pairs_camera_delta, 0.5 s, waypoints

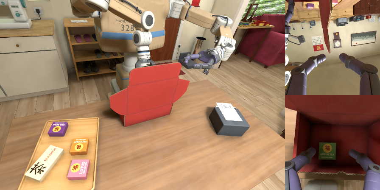R 20 -25 709, 9 95 29, -91 19 -36, 71, tips 0 -44 146, 0 43 147. L 193 -123 574, -82 35 -46, 58 52 -63, 28, tips 0 23 146, 0 -22 146. Base. Camera 1353, 9 -77 -64

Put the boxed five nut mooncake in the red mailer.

R: position x=-173 y=+47 z=-105 rotation rx=+0.0 ry=+2.7 rz=+2.2 grip=+3 thumb thumb_x=+0 thumb_y=-1 thumb_z=+0 index index_x=+0 index_y=+1 index_z=+0 | L: position x=-1 y=+1 z=-1 rotation rx=+0.1 ry=+0.1 rz=-0.1 grip=+1 thumb thumb_x=+0 thumb_y=+0 thumb_z=+0 index index_x=+0 index_y=+0 index_z=+0
